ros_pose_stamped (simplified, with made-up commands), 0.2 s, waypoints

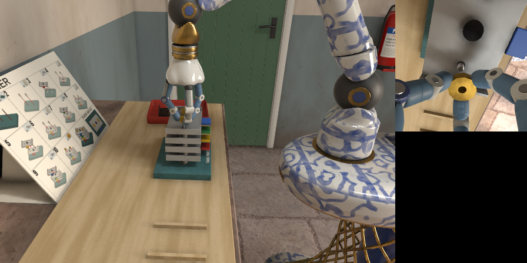R 493 55 172, 0 0 -100, -97 24 0, 23, tips 0 -19 146, 18 10 146, -17 10 146. Base. Camera 440 758 487, 3 -89 -45, -100 -4 2
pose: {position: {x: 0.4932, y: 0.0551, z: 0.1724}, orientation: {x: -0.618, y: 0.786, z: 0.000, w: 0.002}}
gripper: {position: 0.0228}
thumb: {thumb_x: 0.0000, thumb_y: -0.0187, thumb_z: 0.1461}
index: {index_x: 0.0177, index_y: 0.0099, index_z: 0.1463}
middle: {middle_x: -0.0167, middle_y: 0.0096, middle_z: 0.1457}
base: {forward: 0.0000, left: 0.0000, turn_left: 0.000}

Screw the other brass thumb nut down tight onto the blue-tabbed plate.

pose: {position: {x: 0.4931, y: 0.0552, z: 0.1725}, orientation: {x: -0.617, y: 0.787, z: 0.000, w: 0.002}}
gripper: {position: 0.0082}
thumb: {thumb_x: 0.0000, thumb_y: -0.0073, thumb_z: 0.1410}
index: {index_x: 0.0016, index_y: -0.0010, index_z: 0.1373}
middle: {middle_x: -0.0026, middle_y: 0.0021, middle_z: 0.1385}
base: {forward: 0.0001, left: 0.0000, turn_left: 0.000}
